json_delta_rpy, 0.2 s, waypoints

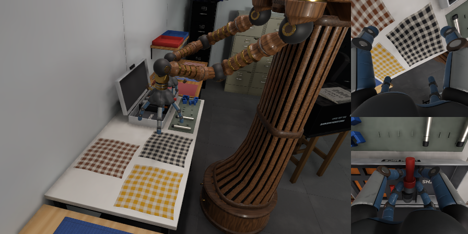R 623 -159 943, 0 0 -100, 82 57 0, 37, tips 0 -24 178, 24 2 177, 2 33 177, -34 -2 177. L 644 262 1029, 0 0 -100, 0 -100 0, 195, tips 0 110 179, 110 0 179, 0 -110 179, -110 0 179. Base. Camera 577 1213 1640, -1 -85 -53, -100 -3 6

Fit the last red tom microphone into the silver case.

{"right": {"position": {"x": 21.2, "y": -29.5, "z": 1.4}, "rotation": {"roll": -0.1, "pitch": -0.2, "yaw": 0.0}, "grip": 0.11, "thumb": {"thumb_x": 1.0, "thumb_y": 7.8, "thumb_z": -3.2}, "index": {"index_x": -10.8, "index_y": -9.8, "index_z": -5.0}, "middle": {"middle_x": -9.7, "middle_y": -10.2, "middle_z": -4.2}, "ring": {"ring_x": 9.1, "ring_y": 9.9, "ring_z": -4.0}}, "left": {"position": {"x": 0.1, "y": 0.3, "z": 0.2}, "rotation": {"roll": -0.1, "pitch": -0.1, "yaw": 0.0}}, "base": {"forward": -0.1, "left": 0.1, "turn_left": 0.0}}
